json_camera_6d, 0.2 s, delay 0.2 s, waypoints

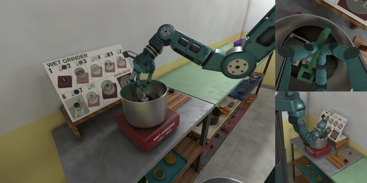R 1 -33 624, -24 73 64, 78 -25 57, 2, tips 0 -14 152, 6 4 149, -6 4 149. Base. Camera 514, -12 -86 -49
{"arm": {"position": [0.001, -0.033, 0.624], "rotation": [-0.581, -0.638, 0.506, 0.778, -0.254, 0.574], "gripper": 0.002, "thumb": [0.000, -0.014, 0.152], "index": [0.006, 0.004, 0.149], "middle": [-0.006, 0.004, 0.149]}, "base": [0.000, 0.000, 0.000]}

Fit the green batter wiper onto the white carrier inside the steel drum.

{"arm": {"position": [0.001, -0.014, 0.635], "rotation": [-0.572, -0.670, 0.474, 0.797, -0.316, 0.515], "gripper": 0.022, "thumb": [0.000, 0.024, 0.121], "index": [-0.010, -0.020, 0.130], "middle": [0.006, -0.018, 0.135]}, "base": [0.000, 0.000, 0.001]}
